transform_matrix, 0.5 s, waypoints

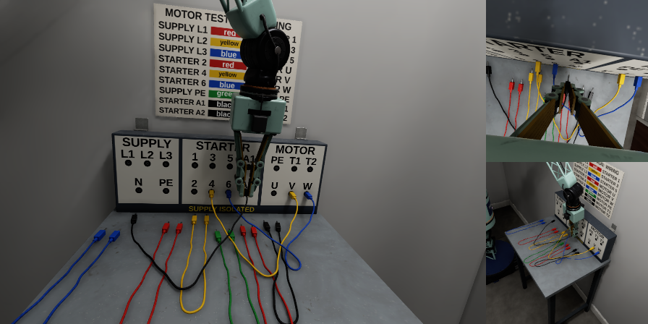R 755 -459 112, 11 8 -99, 42 -91 -2, 12. Base. Camera 155 -617 337, 93 27 -24, 29 -95 7
matrix: 0.902 0.416 0.111 0.755 0.410 -0.909 0.077 -0.459 0.133 -0.024 -0.991 0.112; gripper: 0.012
base: 0.000 0.000 0.000

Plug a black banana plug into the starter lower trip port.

matrix: 0.904 0.408 0.128 0.771 0.404 -0.913 0.057 -0.466 0.140 0.000 -0.990 0.089; gripper: 0.000
